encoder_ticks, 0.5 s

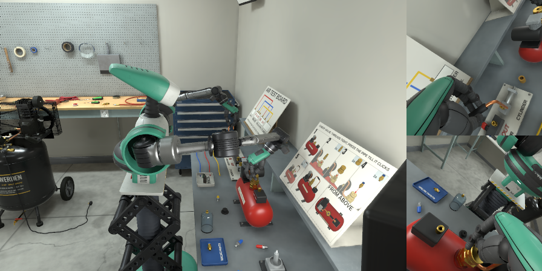R joints 105 13 -112 55 -49 112 37, 482 -105 204, -1 -2 -100, -100 -9 2, 0, tips 11 65 112, 22 45 122, 8 64 128, -10 43 56, -22 42 51. L joints 85 90 -64 113 101 -68 -7, 442 348 304, 1 0 -100, -87 50 -1, 8, tips 16 -35 123, 25 -58 125, 5 -58 125, -10 -43 56, -22 -42 51. Torso joints 298. Base. Camera 183 -1119 818, 6 93 -37, 100 -6 0
3240,2190,773,2678,1490,3324,2469,0,11,65,112,22,45,122,8,64,128,-10,43,56,-22,42,51,3010,3078,1319,3331,3196,1275,1966,8,16,-35,123,25,-58,125,5,-58,125,-10,-43,56,-22,-42,51,298,0,0,2048

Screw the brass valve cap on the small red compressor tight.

3261,2191,788,2673,1501,3342,2472,37,14,19,125,25,72,125,6,76,125,-10,41,64,-21,39,58,3010,3077,1319,3332,3195,1275,1967,0,16,-47,119,23,-51,123,5,-52,122,-10,-43,56,-22,-42,51,298,0,0,2049
